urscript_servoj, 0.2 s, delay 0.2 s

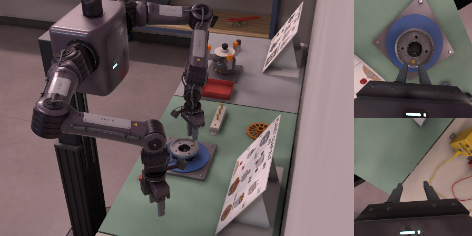R joints 105 74 -121 103 -73 0 -107, 423 -400 194, 0 0 -100, 71 -71 0, 56. L joints 86 27 -115 105 -64 -11 -145, 395 88 110, 0 0 -100, -75 66 0, 28. Torso joints 908. Base. Camera 829 -1369 1289, -26 77 -58, 95 31 -2
servoj([1.8344, 1.2933, -2.1157, 1.8029, -1.2692, 0.0007, -1.8636]) # right
rq_move(126) # right
servoj([1.4963, 0.4647, -2.0137, 1.8249, -1.1184, -0.1886, -2.5300]) # left
rq_move(191) # left
set_torso([0.908])
set_base([0.000, 0.000, 0.0000])

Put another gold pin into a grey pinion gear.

servoj([1.8346, 1.2925, -2.1154, 1.8040, -1.2699, 0.0002, -1.8616]) # right
servoj([1.5240, 0.6464, -2.0125, 1.8795, -1.1284, -0.1816, -2.4714]) # left
rq_move(190) # left
set_base([0.000, 0.000, -0.0002])
